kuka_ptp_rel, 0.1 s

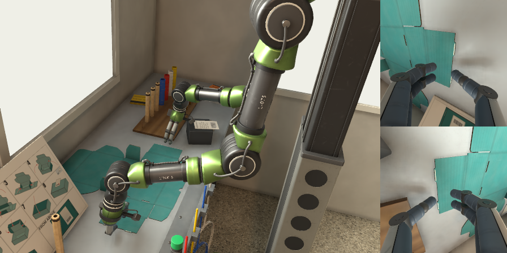R joints 13 -2 81 -13 -68 -99, 457 -268 41, 13 44 -89, -6 90 43, 26, tips 0 -23 145, 12 21 146, -12 21 146. L joints 15 -2 80 -8 -68 -102, 456 264 43, 13 -50 -86, 7 87 -50, 27, tips 0 23 146, 12 -21 147, -12 -21 147. Torso joints 808. Base. Camera 69 1042 920, 19 -84 -51, -96 -27 9

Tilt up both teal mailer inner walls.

R: PTP_REL {A1 -0.19, A2 0.11, A3 -0.77, A4 -0.10, A5 0.60, A6 0.36}
R: GRIP(26.6)
L: PTP_REL {A1 -0.24, A2 0.17, A3 -0.84, A4 -0.08, A5 0.62, A6 0.35}
L: GRIP(26.9)
